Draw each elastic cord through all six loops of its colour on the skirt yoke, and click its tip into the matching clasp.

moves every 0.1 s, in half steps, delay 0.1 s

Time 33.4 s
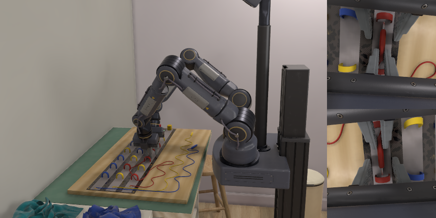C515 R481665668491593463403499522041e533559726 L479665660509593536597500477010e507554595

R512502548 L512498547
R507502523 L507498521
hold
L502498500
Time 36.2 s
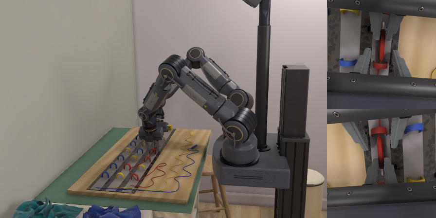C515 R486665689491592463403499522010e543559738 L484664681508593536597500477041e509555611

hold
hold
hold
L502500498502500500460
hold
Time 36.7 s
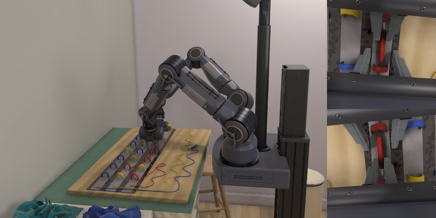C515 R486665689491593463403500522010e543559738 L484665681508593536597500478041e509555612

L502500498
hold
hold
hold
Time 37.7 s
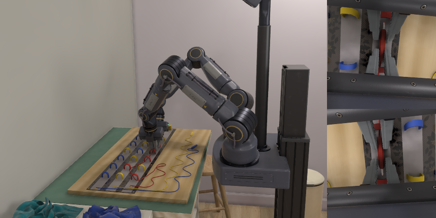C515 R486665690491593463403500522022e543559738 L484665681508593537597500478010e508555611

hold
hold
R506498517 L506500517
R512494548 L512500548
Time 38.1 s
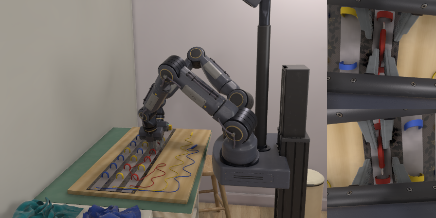C515 R486665690491592463403500522041e544559738 L484665681508593537597500478010e508555611

R516494564 L518498564
R514500556 L516498556
R510504535502500500500 L510498535
hold
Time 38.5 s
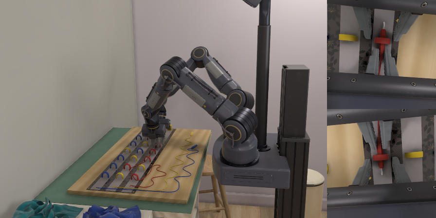C515 R488665701491592463403499523041e549559744 L487665693508593537597500477010e510557620

R502498502
hold
hold
hold
R501500496500500500460
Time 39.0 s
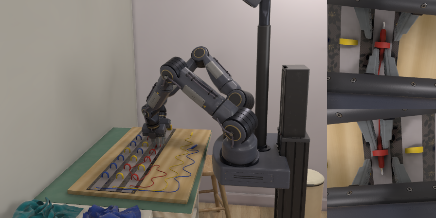C515 R489665703491593464403499522041e550559744 L487665694508593537597500478010e510558621

hold
R501500496
hold
hold
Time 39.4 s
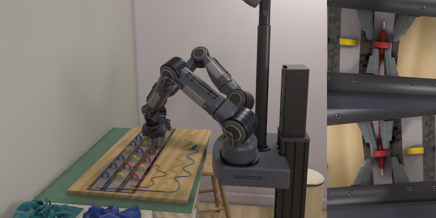C515 R489665702491593464403500522037e550559744 L487665694508593537597500478010e510558621

hold
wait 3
L502498500500500500531
hold
hold
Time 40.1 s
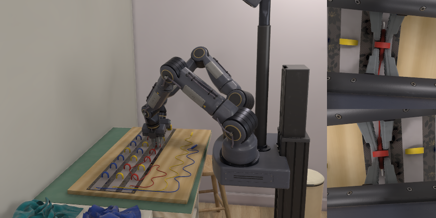C515 R489665702491593464403500522010e549559744 L487665694508593537597500478010e510558621

L502498498
hold
hold
R503498503 L502498502502500500500
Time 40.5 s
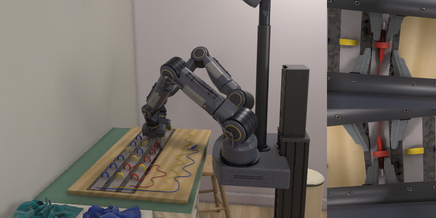C515 R489665702491593464403500522010e549559744 L487665694508593537597500478041e510558621

R508498529 L508496527514500497500
R513498552 L513494550523500495500
R514498554 L513496550523500495500
R512498538 L510500539518500496500
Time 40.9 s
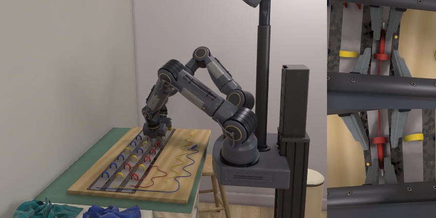C515 R490665709491593464403500522010e552559746 L489664701510588546597500478041e508560620

R506498519 L506500519512500497500
hold
hold
hold
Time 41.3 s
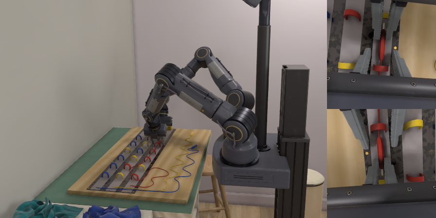C515 R491665713491593464403500522010e555560748 L490665705512585552597500478041e505564618

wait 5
R494494499 L494494499500500500460
R484488501 L484488501
R468484505 L468486505
R457486507 L457486509
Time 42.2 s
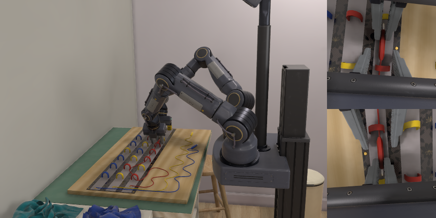C515 R490664714491593464403500522010e554560748 L488664705512585552597500478036e504564618

R449492509 L449492511
R447500509 L447498511
R457508507 L457508509
R472512504 L473512506
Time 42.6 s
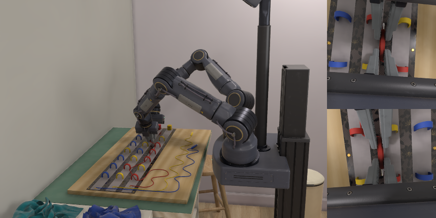C515 R479663716491593464403500522010e549564747 L478662708512585552597500477010e502569620

R490508500 L488506501
L498500498
R502498498
hold
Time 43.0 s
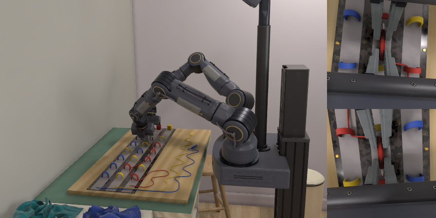C515 R476664717491593464403500522010e546566747 L474664708512585552597500477010e501572621

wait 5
R502498498500500500531
hold
hold
hold
L502498498
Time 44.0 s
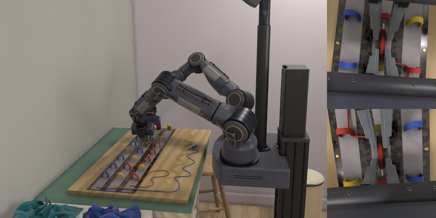C515 R476664717491593464403500522022e546567747 L474664709512585552597500478010e501572621

hold
R506498517508500498500 L506500517
R513494550522500495500 L513502550
R516494564527500494500e502482489 L518502566
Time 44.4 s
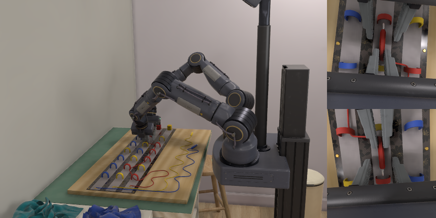C515 R476664717492593464403500522041e546566747 L474664709512585552597500478010e501573622

R514500554523500495500 L516502556
R510504535516500497500 L510500535
hold
L502496500
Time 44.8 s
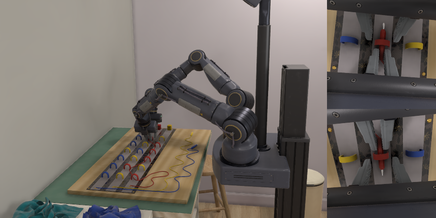C515 R478665729495598480403500522041e546563745 L477665721512585552597500478010e504577631

hold
hold
hold
R502500498500500500460
hold
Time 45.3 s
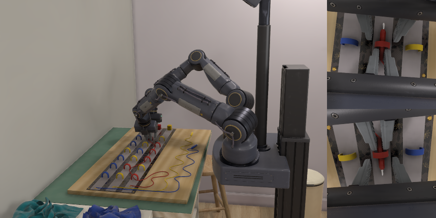C515 R478665730495598481402500522041e546563745 L477665722512585552597500478010e504577631

hold
hold
hold
R502500498
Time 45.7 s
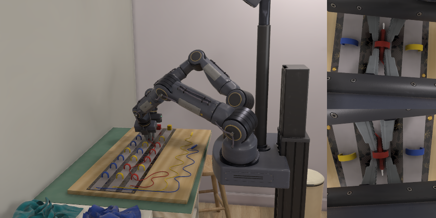C515 R478665730495598481403500522011e546563745 L477665722512585552597500478010e504577631

hold
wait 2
L502496500500500500512
hold
hold
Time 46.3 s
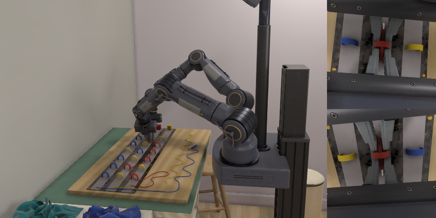C515 R478665730495598481403500522010e546563745 L477665722512585552597500478010e504577631

L502498498
R502498498
hold
R504498507 L500486492
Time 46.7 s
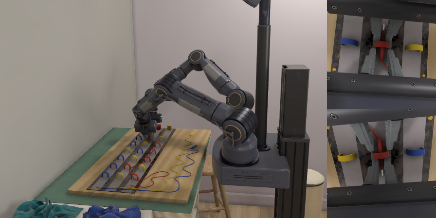C515 R478665730496598481402500522010e546563745 L477665722512585552597500478022e504577631

R507498521 L499466484
R512498538 L509452465498500500500
R515496552 L531454444494500501500e522432469
R517496562 L552466429489500504500e534420466
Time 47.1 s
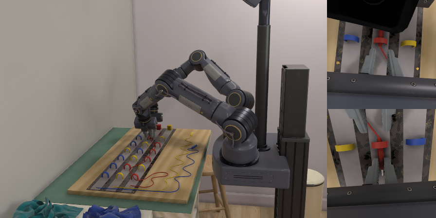C515 R480665736496598481402500522010e548563746 L478658717512585551597500478022e505572628

R516496564 L568484426485500505500e537428474
R516496566 L576500424482500504500e540436479
R516494564 L580508425484500503500e542444487
R517494560 L570522438486500503500
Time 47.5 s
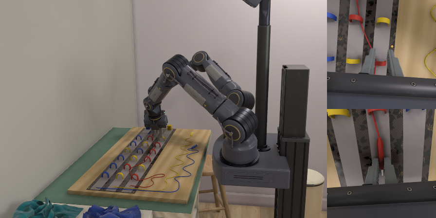C515 R483665748495598481402500522010e552565751 L490655704509590543598501478022e512556622

R513494552 L548542459
R511496541 L528550480496502499500
R508496527 L514542491
R505498513 L507522496
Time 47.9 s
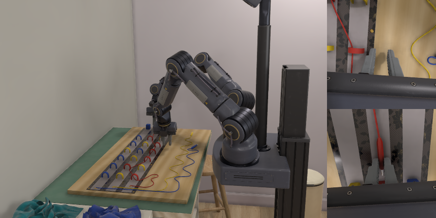C515 R485664760495598481402500522010e554567754 L501664695508593537597500477022e516552622

hold
R502498498
hold
hold
R503496503 L502502500
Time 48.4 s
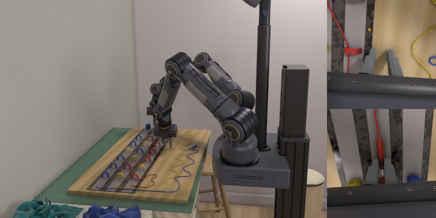C515 R486664761495598481402500522010e555568754 L501666695509593537597500477022e515553623

R504496507 L502506500
R504496509500502500500 L502508498
R504498509 L500506498
R504498511 L500506498
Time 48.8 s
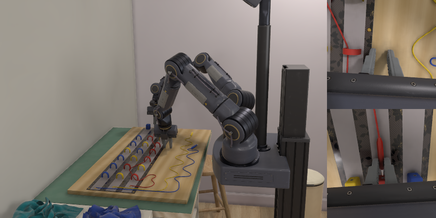C515 R486664763495598481403500523010e555568754 L502667695508592537597500477022e515554623

R504500511
R505498515 L501508496
R507498521502500500500 L501508494
R508498527504500499500 L498512490
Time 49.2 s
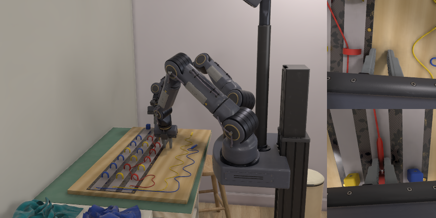C515 R487664765495598481403500523010e555569755 L502667695508592537597501477021e515554623

R508498527506500499500 L497514486498498500500
R508498527 L497516484
R507498521 L496518482496498499500
R507498523
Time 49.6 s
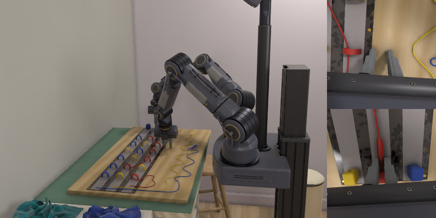C515 R487664767496598481403500522010e555570756 L502667695507592539597502477021e514554623

hold
hold
R506498517 L497516484
R504498511 L499514488
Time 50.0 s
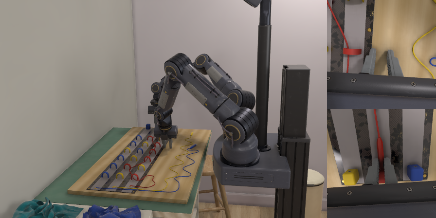C515 R487664767496598480403500522010e555570756 L501667695508592539597502477021e514554622

R503498505504500501500 L500510490
R502498500 L501508494
R501498496 L499508496
R501498496500500500500
